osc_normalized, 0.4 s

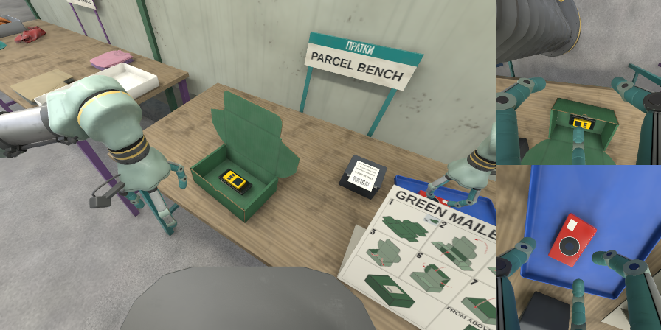R 494 -618 78, 0 1 -100, -84 54 1, 72, tips 0 -71 147, 26 15 147, -26 15 147. L 368 185 239, -5 -9 -99, 0 100 -9, 100, tips 0 58 147, 50 -29 147, -50 -28 147. Base. Head 0 48. Camera 105 -2 659, 67 0 -75, 0 -100 0

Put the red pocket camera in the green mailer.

[0.000, 0.000, -0.002, 0.000, 0.000, 0.000, -0.01, 0.000, 0.000, 0.000, 0.000, 0.000, 0.000, 0.000, 0.000, 0.000, 0.000, 0.000, 0.000, 0.000, 0.000, 0.000, -0.40, 0.000, 0.000, 0.000, 0.000, 0.000, 0.000, 0.000, 0.000, 0.000, 0.000, 0.000, 0.000, 0.000, 0.000]
